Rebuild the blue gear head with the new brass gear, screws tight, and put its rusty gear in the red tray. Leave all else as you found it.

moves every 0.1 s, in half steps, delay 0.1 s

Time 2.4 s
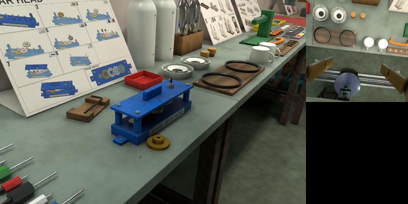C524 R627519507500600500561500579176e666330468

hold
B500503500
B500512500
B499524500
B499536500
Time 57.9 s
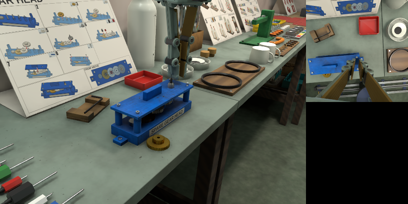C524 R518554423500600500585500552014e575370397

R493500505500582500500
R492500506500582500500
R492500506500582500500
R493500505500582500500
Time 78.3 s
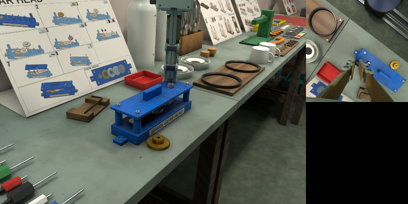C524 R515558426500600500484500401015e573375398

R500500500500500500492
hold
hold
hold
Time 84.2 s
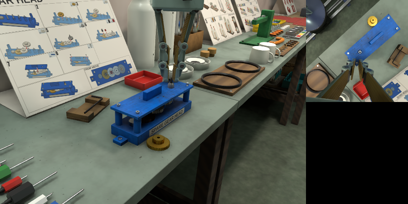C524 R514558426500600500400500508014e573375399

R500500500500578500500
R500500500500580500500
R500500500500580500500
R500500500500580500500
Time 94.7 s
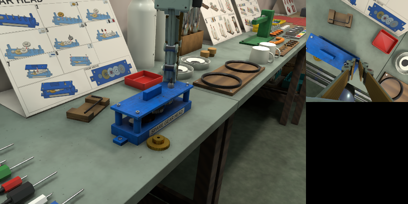C524 R515558426500600500539500592014e573375398

R500500500500578500500
R500500500500578500500
R500500500500580500500
R500500500500580500500
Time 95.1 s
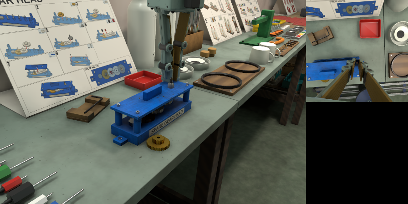C524 R515558426500600500584500554014e573375398

R500500500500580500500
R500500500500580500500
R500500500500580500500
R500500500500578500500
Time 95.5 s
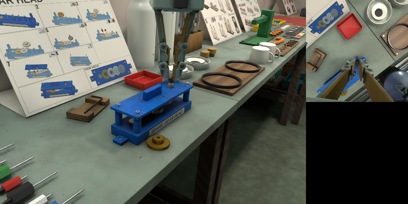C524 R515558426500600500600500496014e573375398

R500500500500580500500
R500500500500580500500
R500500500500578500500
R500500500500578500500
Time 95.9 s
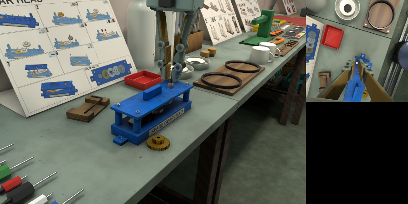C524 R515558426501600500580500440014e573375398

R500500500500580500500
R500500500500580500500
R500500500501578502500
R500500500501580502500
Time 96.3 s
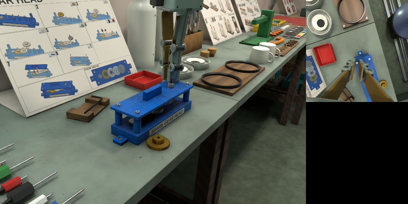C524 R515558426500600500532500405014e573375398

R500500500500580500500
R500500500500570500500
R500500500500540500500
hold
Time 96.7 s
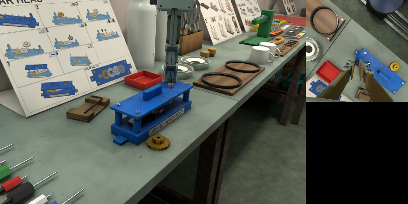C524 R515558426500600500484500401014e573375398

hold
R500500500500498500492
hold
hold
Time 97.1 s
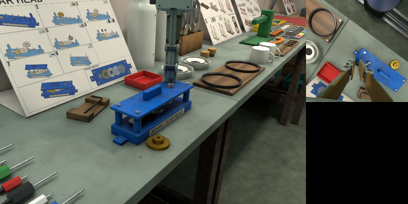C524 R515558426500600500484500401008e573375398

hold
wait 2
R500500500500466500500
R500500500500434500500
R500500500500420500500
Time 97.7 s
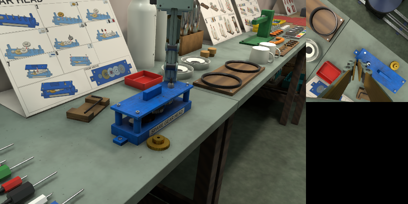C524 R515558426500600500501500400007e573375398

R500500500500420500500
R500500500500420500500
R500500500500420500500
R500500500500420500500
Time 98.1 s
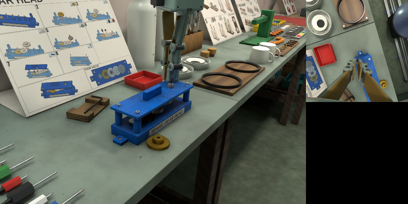C524 R515558426500600500558500419007e573375398

R500500500500420500500
R500500500500420500500
R499500498500420500500
R499500498500420500500
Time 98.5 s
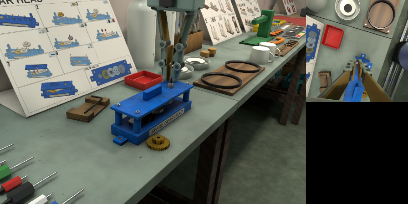C524 R515558426500600500594500467007e573375399

R500500500500422500500
R500500500502422499500
R500500500502420499500
R499500498500420500500
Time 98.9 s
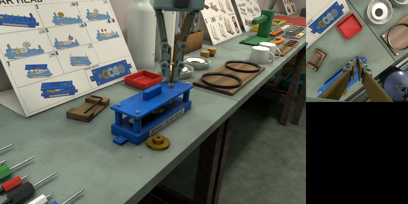C524 R515558426500600500597500526007e573375398

R500500500499420498500
R500500500500420500500
R500500500500420500500
R500500500500422500500
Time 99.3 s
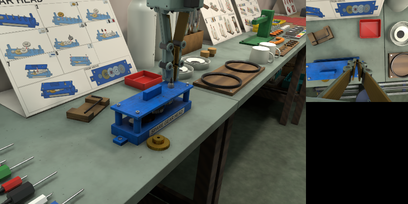C524 R515558426500600500564500577007e573375398

R500500500500422500500
R500500500500420500500
R500500500500420500500
R499502498500420500500
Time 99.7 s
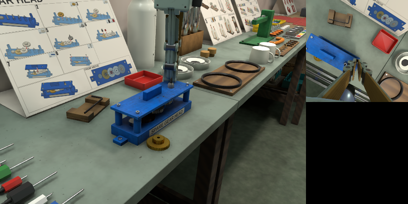C524 R515558426500600500510500600007e573375398

R500500500500420500500
R500500500500420500500
R500500500500422500500
R500500500500420500500
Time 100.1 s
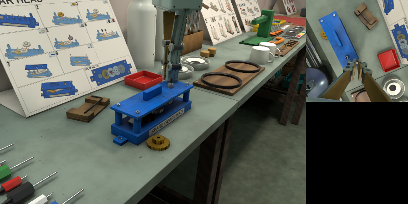C524 R515558426500600500451500587007e573375398

R500502500500420500500
R500500500500420500500
R500500500500420500500
R500500500500420500500
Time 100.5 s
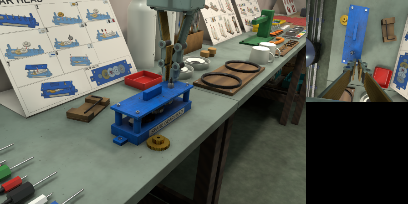C524 R514558426500600500410500544007e573375398

R500500500500422500500
R500500500500422500500
R500500500500420500500
R500500500500420500500
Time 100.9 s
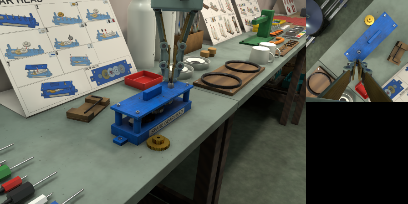C524 R515558426500600500401500485007e573375398

R500500500500420500500
R500500500500422500500
R500500500500430500507
R500500500500460500500
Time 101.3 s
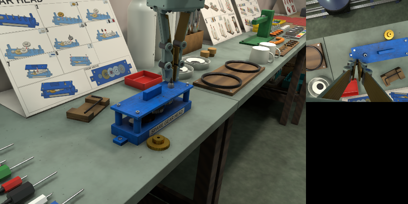C524 R515558426500600500427500432007e573375398

hold
hold
hold
hold
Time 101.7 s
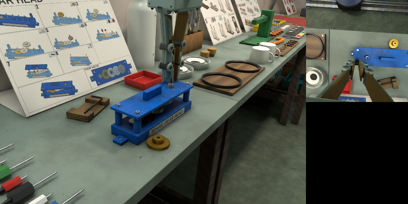C524 R515558426500600500434500425014e573375398

R500492500500518500500
R500482500500538500500
R500470500500558500500
R500466500500570500500
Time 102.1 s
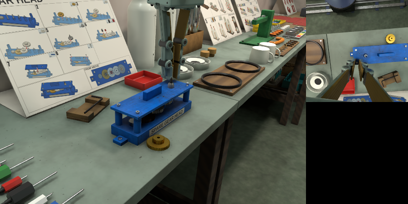C524 R515555426500600500417500444014e574372398

R498466497500574500500
R495474493500572500500
R490484485499574498500
R484494477499574498500
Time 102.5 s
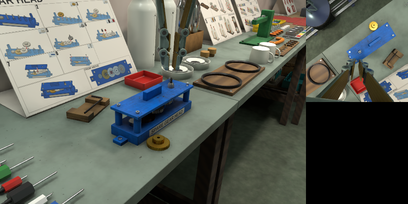C524 R514549424500600500400500497014e576368396

R479500473500576500500
R479502473500576500500
R481500472500574500500
R481500472500574500500
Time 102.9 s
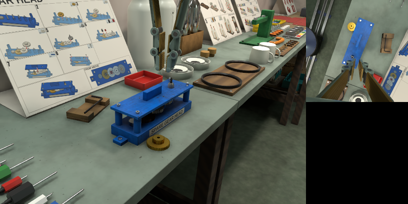C524 R509549418500600500414500551014e573369391

R481500472500576500500
R479500473498574501500
R479500473498574501500
R480500475500574500500
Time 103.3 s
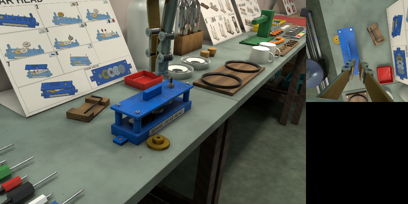C524 R505549413500600500455500589014e571370387

R482502474500576500500
R481502472500576500500
R481500472501576502500
R479500473501574502500
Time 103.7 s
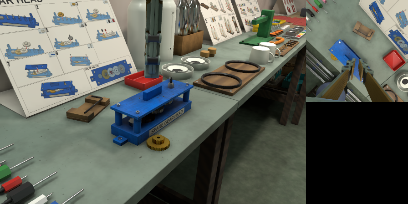C524 R500549407501600500511499599014e569371383

R481500472498574501500
R481500472498574501500
R481500472498576501500
R480500475500574500500
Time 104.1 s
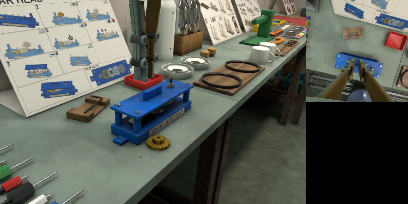C524 R496549401500600500563500578014e567372379

R480500475500574500500
R481500472500574500500
R481500472499576503500
R479500473499576503500
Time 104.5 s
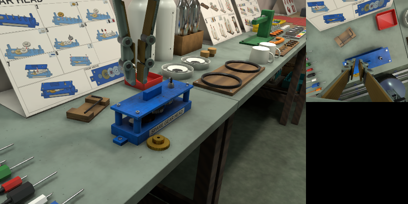C524 R492549395500600500595500531014e565374375

R479500473500574500500
R479500473500574500500
R481500472500574500500
R482500474498576501500
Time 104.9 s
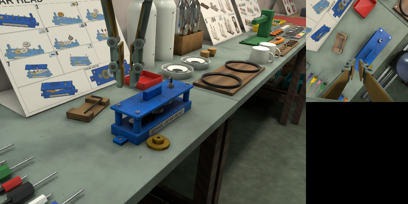C524 R487549389501600500597499475014e563376371

R480502475499576503500
R486508480501572502500
R494516487500566500500
R497522495498562501500
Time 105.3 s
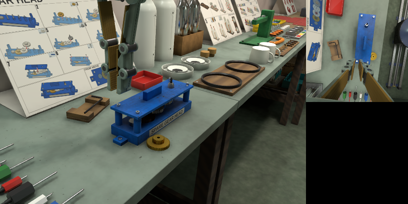C524 R484551385501600500570500428014e561378368

R498524501498560501500
R498524501501556502500
R500522500501552502500
R502518499500542500500
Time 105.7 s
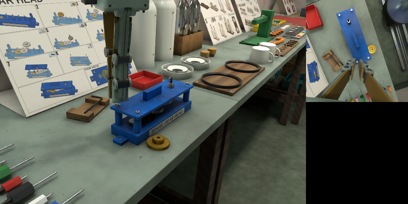C524 R484556385500600500533500406014e559382368

R500512500500530500500
R498508501500522500500
R500504500501518502500
R500504500501518502500
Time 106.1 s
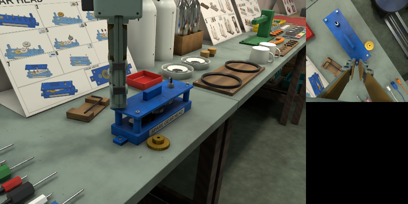C524 R484558385500600500514500401014e558383369

R500504500498516501486
R500502500
R500500500500502500500
hold
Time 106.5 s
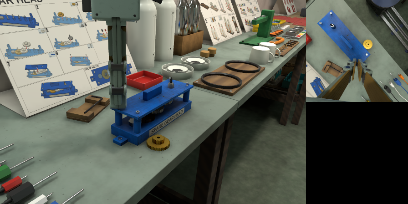C524 R484559385500600500507500400007e558383369

hold
hold
R500498500500466500500
R500498500500434500500
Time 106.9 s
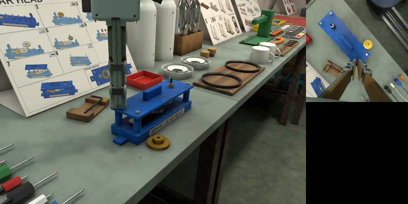C524 R484559385500600500517500401007e558383369

R500500500500422500500
R500500500500420500500
R500500500500420500500
R500500500500420500500
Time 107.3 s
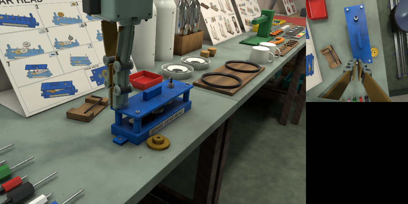C524 R484558385500600500570500428006e558383369

R500500500500420500500
R500500500500420500500
R500500500500420500500
R500500500500420500500
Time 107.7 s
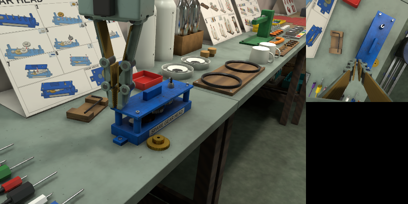C524 R484558385500600500598500481006e558383369

R500500500500422500500
R500500500500422500500
R500500500502420499500
R500500500502420499500
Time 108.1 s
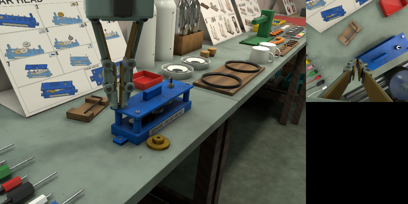C524 R484558385500600500592500540006e558383369

R500500500500420500500
R500500500498420501500
R500500500500420500500
R498500501502422499500
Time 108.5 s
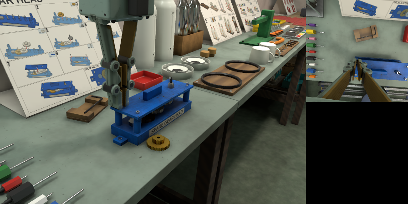C524 R484558385500600499553501585006e558383369

R500500500502420499500
R500500500500420500500
R500500500498422501500
R500500500500422500500
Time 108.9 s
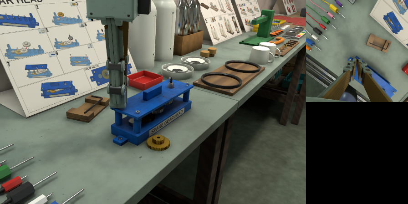C524 R484558385500600500495500600006e558383369

R500500500500420500500
R500500500501420502500
R500500500500420500500
R500500500500420500500
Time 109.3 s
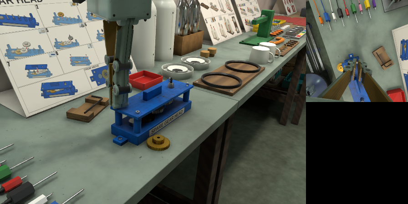C524 R484558385500600500439500579006e558383369

R500500500500420500500
R500500500500420500500
R500500500500420500500
R500500500500420500500
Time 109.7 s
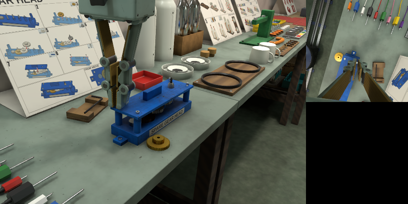C524 R484558385500600500405501530006e558383369

R500500500501422502500
R500500500500422500500
R500500500500420500500
R500502500500420500500
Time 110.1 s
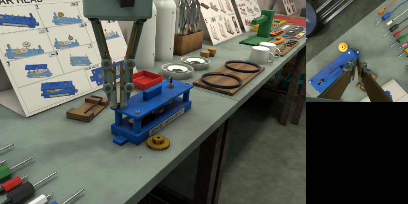C524 R484558385500600500405500470006e558383369

R500502500501422502500
R500502500500420500500
R500502500499420498500
R500502500500430500510
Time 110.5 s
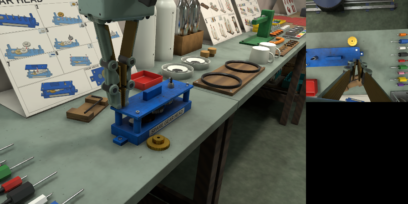C524 R484558385500600499438500421006e558383369

R500502500503460501508
hold
hold
hold
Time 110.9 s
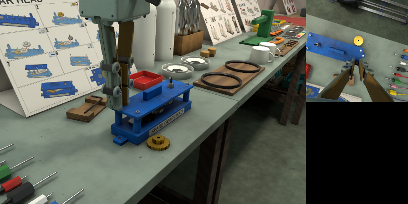C524 R484558385500600500453500412015e558383369

hold
hold
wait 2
R500500500500534500500
R500500500500568500500
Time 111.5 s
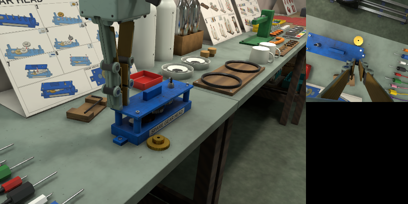C524 R484558385500600500445500417014e558383369

R500500500500580500500
R500500500500580500500
R500500500500580500500
R500500500500580500500
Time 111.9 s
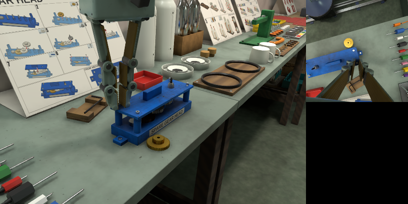C524 R484558385500600500407500463014e558384369

R500500500500580500500
R500500500500580500500
R500500500500578500500
R500500500500578500500
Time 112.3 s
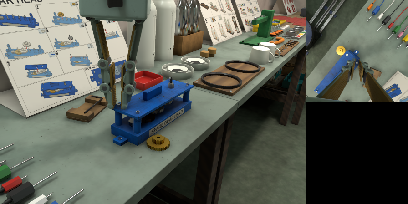C524 R484558385500600500403500522014e558384369

R500500500500580500500
R500500500500580500500
R500500500500580500500
R500500500500580500500
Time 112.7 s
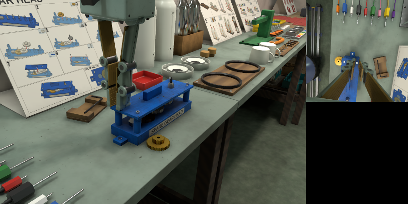C524 R484558385500600500433500574014e558383369

R500500500500580500500
R499500498500580500500
R499500498500578500500
R500500500500578500500
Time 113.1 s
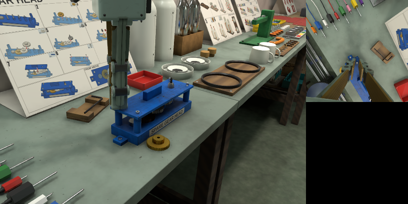C524 R484558385500600500487500599014e558383369

R501500502500580500500
R500500500500580500500
R500500500500580500500
R500500500500580500500
